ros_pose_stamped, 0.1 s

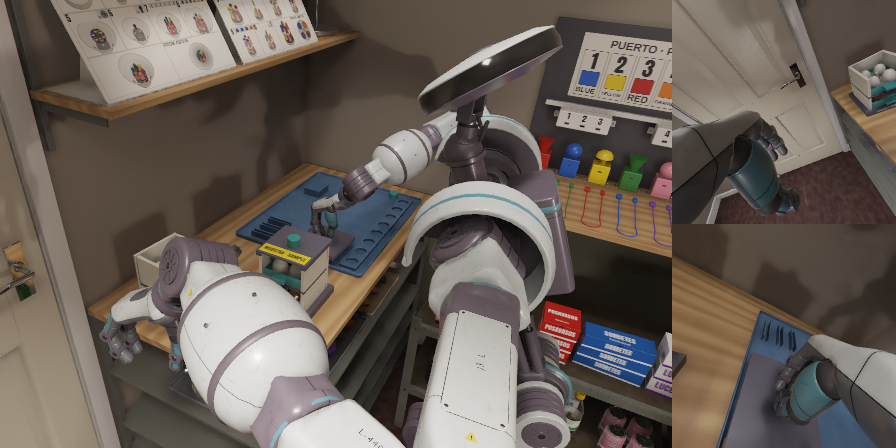R 505 -414 69, 0 -1 -100, 88 -47 1, 9, tips 21 42 153, 33 71 155, 9 73 155. L 546 415 304, 1 0 -100, -100 0 -1, 60, tips 21 -18 153, 30 -98 155, 6 -98 155. Base. Camera 110 916 931, 22 -83 -51, -96 -29 5
right_pose: {position: {x: 0.5052, y: -0.4136, z: 0.0692}, orientation: {x: 0.857, y: 0.515, z: 0.000, w: 0.003}}
right_gripper: {position: 0.0094}
right_thumb: {thumb_x: 0.0214, thumb_y: 0.0423, thumb_z: 0.1531}
right_index: {index_x: 0.0334, index_y: 0.0711, index_z: 0.1545}
right_middle: {middle_x: 0.0093, middle_y: 0.0731, middle_z: 0.1546}
left_pose: {position: {x: 0.5455, y: 0.4154, z: 0.3045}, orientation: {x: -0.707, y: 0.707, z: -0.004, w: 0.004}}
left_gripper: {position: 0.0603}
left_thumb: {thumb_x: 0.0215, thumb_y: -0.0176, thumb_z: 0.1534}
left_index: {index_x: 0.0297, index_y: -0.0982, index_z: 0.1548}
left_middle: {middle_x: 0.0060, middle_y: -0.0983, middle_z: 0.1545}
base: {forward: 0.0000, left: 0.0000, turn_left: 0.000}

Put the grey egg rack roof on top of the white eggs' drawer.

right_pose: {position: {x: 0.5056, y: -0.4132, z: 0.0799}, orientation: {x: 0.857, y: 0.515, z: -0.001, w: 0.003}}
right_gripper: {position: 0.0000}
right_thumb: {thumb_x: 0.0232, thumb_y: 0.0575, thumb_z: 0.1484}
right_index: {index_x: 0.0322, index_y: 0.0638, index_z: 0.1518}
right_middle: {middle_x: 0.0088, middle_y: 0.0660, middle_z: 0.1516}
left_pose: {position: {x: 0.5455, y: 0.4154, z: 0.3043}, orientation: {x: -0.707, y: 0.707, z: -0.003, w: 0.004}}
left_gripper: {position: 0.0602}
left_thumb: {thumb_x: 0.0215, thumb_y: -0.0182, thumb_z: 0.1533}
left_index: {index_x: 0.0297, index_y: -0.0984, index_z: 0.1550}
left_middle: {middle_x: 0.0059, middle_y: -0.0990, middle_z: 0.1544}
base: {forward: 0.0000, left: 0.0001, turn_left: 0.000}
